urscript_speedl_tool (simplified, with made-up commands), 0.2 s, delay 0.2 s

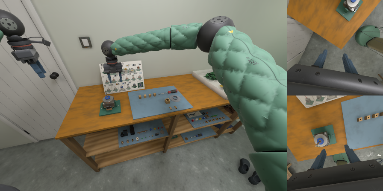R -196 346 596, 0 100 0, 97 0 24, 59. L -532 227 465, 0 100 0, 58 0 -81, 50. Camera 1460, 0 63 78, 100 -1 0

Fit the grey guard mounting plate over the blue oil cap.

right: speedl(in_tool([-0.013, 0.254, 0.093, 0.00, 0.00, 0.00]), a=5)
right: rq_move(117)
left: speedl(in_tool([-0.002, -0.001, 0.001, 0.00, 0.00, 0.00]), a=5)
left: rq_move(140)
